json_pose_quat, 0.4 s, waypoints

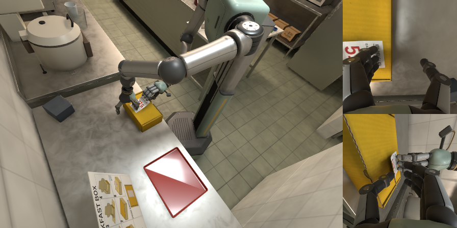R 462 134 927, 81 47 -35, 30 17 94, 20, tips 0 -22 144, 23 17 146, 0 16 147, -23 16 146. L 588 202 906, 8 5 -100, 86 50 10, 96, tips 0 57 145, 23 -56 147, 0 -56 146, -23 -59 147. Base. Camera 527 843 1780, -20 -55 -81, -98 13 15
{"right": {"position": [0.462, 0.134, 0.927], "rotation": [0.282, 0.411, 0.710, 0.498], "gripper": 0.020, "thumb": [0.000, -0.022, 0.144], "index": [0.023, 0.017, 0.146], "middle": [0.000, 0.016, 0.147], "ring": [-0.023, 0.016, 0.146]}, "left": {"position": [0.588, 0.202, 0.906], "rotation": [0.021, 0.500, 0.865, 0.043], "gripper": 0.096, "thumb": [0.000, 0.057, 0.145], "index": [0.023, -0.056, 0.147], "middle": [0.000, -0.056, 0.146], "ring": [-0.023, -0.059, 0.147]}, "base": [0.000, 0.000, 0.000]}

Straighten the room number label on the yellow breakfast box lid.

{"right": {"position": [0.461, 0.134, 0.927], "gripper": 0.021, "thumb": [0.000, -0.023, 0.145], "ring": [-0.023, 0.016, 0.147]}, "left": {"position": [0.578, 0.197, 0.893], "rotation": [0.023, 0.500, 0.865, 0.045], "index": [0.023, -0.058, 0.147], "ring": [-0.023, -0.056, 0.147]}}
